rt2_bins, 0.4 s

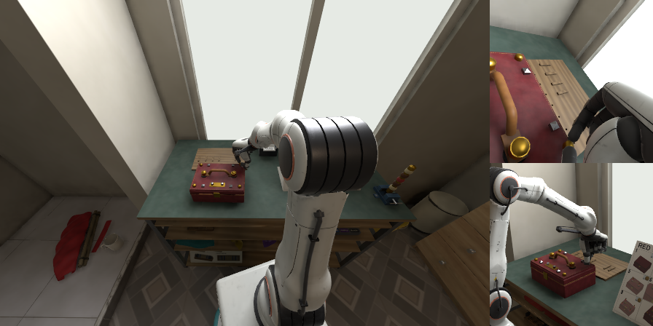R 639 -43 114, 3 0 -100, 97 26 3, 1, tips 25 49 155, 26 81 157, 10 63 91, -14 60 82, -31 59 74. Base. Camera 21 131 709, 70 -22 -68, -30 -95 0

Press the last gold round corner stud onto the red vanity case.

0 128 127 126 128 128 128 255 128 128 128 128 128 128 127 127 130 128 127 129 128 128 129 128 128 128
